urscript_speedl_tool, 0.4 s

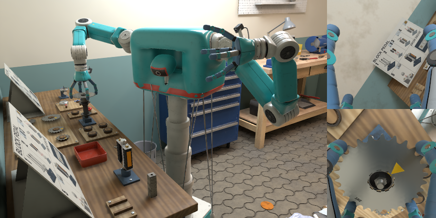R -419 380 1314, -2 100 1, 53 2 -85, 112, tips 0 -63 124, 62 0 124, 0 62 123, -63 0 124. L 126 112 771, -100 7 -2, -2 5 100, 126, tips 0 73 123, 73 0 123, 0 -73 123, -73 0 123. Base. Camera 1397, -1 34 94, 100 2 0

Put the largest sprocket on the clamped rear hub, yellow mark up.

speedl(in_tool([-0.001, 0.001, 0.007, 0.00, 0.00, 0.00]), a=5) # right
rq_move(59) # right
set_thumb([0.000, 0.000, 0.000]) # right
set_index([-0.002, -0.003, 0.000]) # right
set_middle([0.000, 0.000, 0.000]) # right
set_ring([0.000, -0.003, 0.000]) # right
speedl(in_tool([0.000, 0.000, 0.000, 0.00, 0.00, 0.00]), a=5) # left
rq_move(0) # left
set_thumb([0.000, 0.000, 0.000]) # left
set_index([0.000, 0.000, 0.000]) # left
set_middle([0.000, 0.000, 0.000]) # left
set_ring([0.000, 0.000, 0.000]) # left
set_base([0.000, 0.000, 0.000])
